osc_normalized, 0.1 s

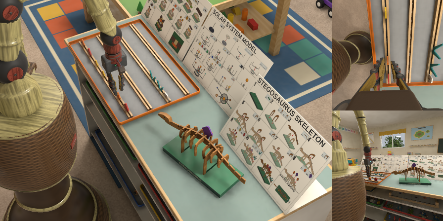R 313 278 80, 0 0 -100, 79 61 0, 20. Camera 743 -1068 1466, -11 67 -74, 99 16 -1

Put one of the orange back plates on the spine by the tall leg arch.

[0.000, 0.000, 0.000, 0.000, 0.000, 0.000, 0.70]
